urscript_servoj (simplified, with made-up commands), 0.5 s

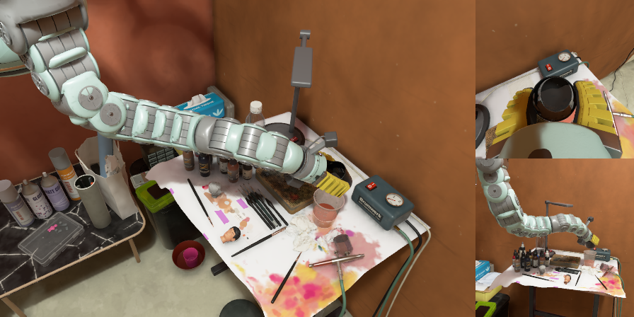R joints -5 7 -25 19 -9 -19 132, 641 360 837, 47 69 -56, 83 -56 0, 54. Torso joints 564. Camera 859 -178 1406, -50 52 -69, 72 70 0
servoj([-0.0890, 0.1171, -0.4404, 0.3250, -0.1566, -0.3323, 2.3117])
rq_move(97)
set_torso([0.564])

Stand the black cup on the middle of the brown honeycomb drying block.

servoj([-0.3866, 0.1145, -0.4766, 0.4066, -0.5707, -0.4783, 2.4918])
rq_move(123)
